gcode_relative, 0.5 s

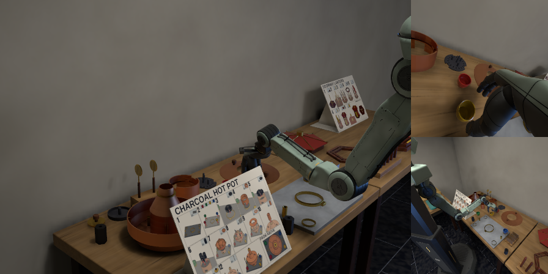R 503 -452 90, 0 0 -100, 30 -96 0, 77, tips 19 8 149, 31 104 150, 8 104 150, -14 48 79. Base. Camera 535 1250 872, 9 -94 -34, -99 -10 2

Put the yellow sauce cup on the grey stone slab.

G91 G1 X6.4 Y4.8 Z-5.1 A-0.2 B0.2 C-0.9 S76.9
M100 (thumb) 0.0 0.9 0.0
M100 (index) 0.0 -1.1 0.0
M100 (middle) 0.0 -1.1 0.0
